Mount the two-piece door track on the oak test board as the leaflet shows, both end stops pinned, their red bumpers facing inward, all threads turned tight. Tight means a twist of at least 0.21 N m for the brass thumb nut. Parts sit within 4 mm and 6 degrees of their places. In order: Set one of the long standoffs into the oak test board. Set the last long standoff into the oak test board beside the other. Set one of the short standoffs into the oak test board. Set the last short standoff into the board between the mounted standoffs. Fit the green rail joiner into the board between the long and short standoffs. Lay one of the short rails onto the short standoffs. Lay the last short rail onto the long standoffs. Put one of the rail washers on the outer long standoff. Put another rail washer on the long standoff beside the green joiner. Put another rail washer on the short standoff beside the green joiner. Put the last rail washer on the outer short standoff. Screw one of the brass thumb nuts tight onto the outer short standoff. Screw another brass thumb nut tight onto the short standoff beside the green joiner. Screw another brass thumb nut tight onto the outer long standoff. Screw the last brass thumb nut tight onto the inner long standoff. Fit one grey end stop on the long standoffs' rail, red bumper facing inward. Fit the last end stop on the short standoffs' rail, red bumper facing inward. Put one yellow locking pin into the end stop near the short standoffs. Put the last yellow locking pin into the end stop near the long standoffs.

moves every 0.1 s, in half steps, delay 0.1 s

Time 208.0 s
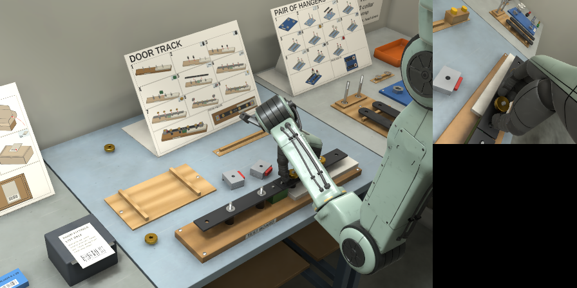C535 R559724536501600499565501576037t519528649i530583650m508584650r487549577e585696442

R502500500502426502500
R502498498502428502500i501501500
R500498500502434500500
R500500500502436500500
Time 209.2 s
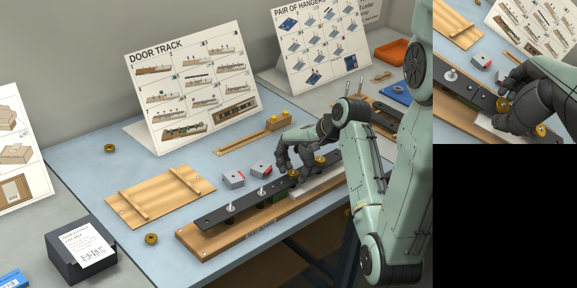C535 R559724536500600500435500576038t520528649i531584650m508584650r487549579e590696436

hold
hold
Rt500503500i500499500m500499500
Rt500506500i500496500m500496500
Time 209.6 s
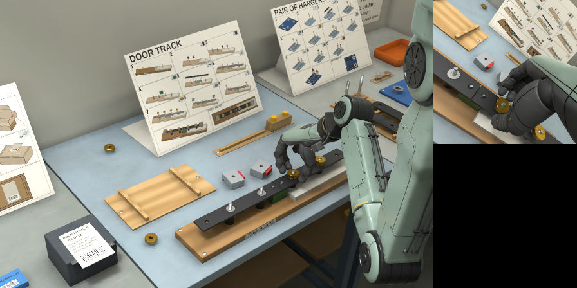C535 R560724536500600500434500575037t520528649i531584650m508584650r487549579e590696436

hold
Rt500505500i500496500m500496500
Rt500505500i500496500m500496500
Rt500505500i500496500m500496500
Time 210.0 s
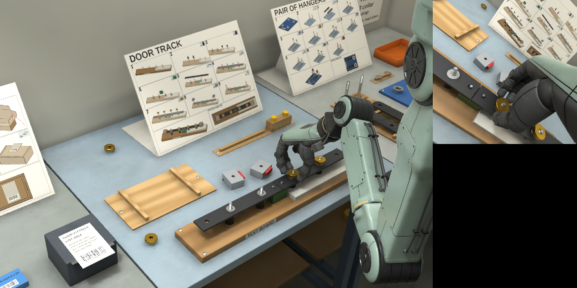C535 R560724536500600500434500575026t520535649i531579650m508579650r487549579e590696436

Rt500500499i500495500m500496500
Rt500499499i500498500m500495500
Rt500509498i499497499m500497499
Rt502525493i498491497m500492496r500500497
Rt503536487i497485495m500487493
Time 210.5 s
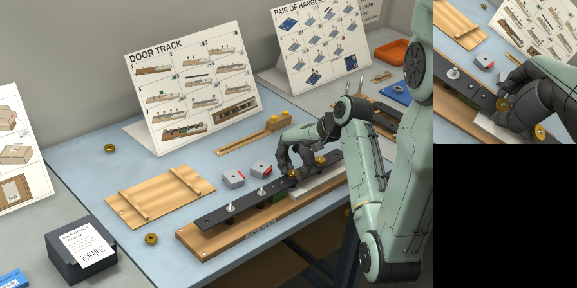C535 R559724536500600500434500575021t520536649i531577650m508576650r487549579e590696436

Ri498485495m499486494r500500496
R500500500500502500500t503534487i498484495m499485494r500500497
R500502498500516500500t503534486i498483494r500500497
R503504496500530500500t504536485i497482494m500484493r500500497
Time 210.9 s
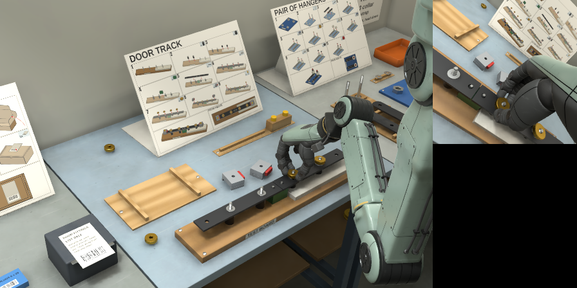C535 R560724536500600500436500577019t520538648i531577650m507576649r487549575e590696435

R503504492500546500500t505537484m500483492r500500497
R504506491500556498500r500501497
R502506490498560498500t508535485i496481493m499480491r500501497
R502506490498562500500
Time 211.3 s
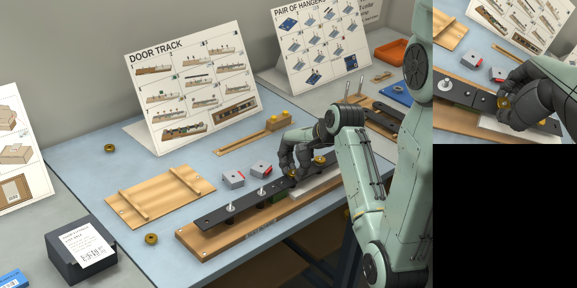C535 R559724535500600500466500594018t515541647i532577650m508579650r487549571e591696428

R502506490498562500500t511533486m499477490r500501497
R502506490498562498500
R500506490498564498500
R500506490496568499500t513533486r499502499
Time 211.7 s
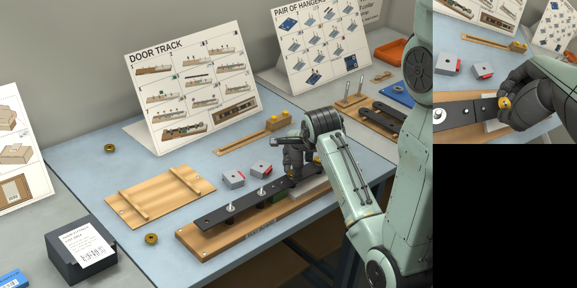C535 R559724535500600501512499599018t513542647i531577650m509581650r487550568e592696430

R498506491496572499500
R498506491496574499500t516532486m498475489
R498504491496574499500
R497504493496566499500t520532486
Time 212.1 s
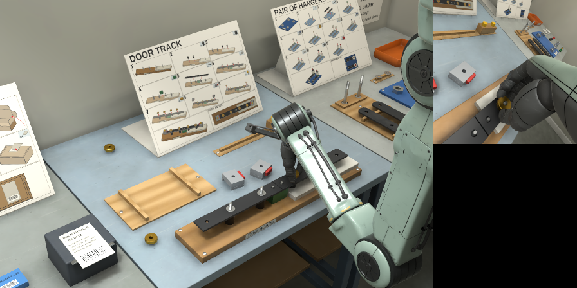C535 R558724535499600501559499580017t510543646i533576649m509581650r486552567e586696440

R497504493496554499500
R500504490496534499500t517532486m497473488
Rt501531486i496486495m498476491
Rt492520490i497488495
